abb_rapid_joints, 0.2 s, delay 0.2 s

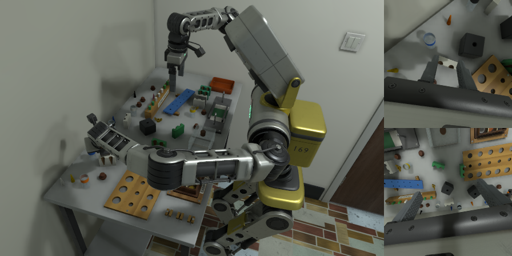R joints 133 25 -102 91 -52 97 -116, 396 -79 313, 0 0 -100, 0 100 0, 110. L joints 102 33 -116 70 -54 46 -34, 614 134 99, 30 -48 -83, -84 -54 1, 37. Torso joints 385. Base. Camera 179 792 833, 13 -76 -64, -97 -22 6
T_ROB_R: MoveAbsJ [132.6,24.7,-101.6,90.5,-51.7,97.0,-115.7], vmax, fine, tool0;
T_ROB_R: g_MoveTo 110.0;
T_ROB_L: MoveAbsJ [102.3,33.2,-115.8,70.5,-54.2,45.8,-33.8], vmax, fine, tool0;
T_ROB_L: g_MoveTo 37.2;
Set_torso [385.1];
Set_base [0.0,0.0,0.0];

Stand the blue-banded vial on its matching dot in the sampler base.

T_ROB_L: MoveAbsJ [99.5,25.7,-116.5,55.5,-50.5,45.3,-33.4], vmax, fine, tool0;
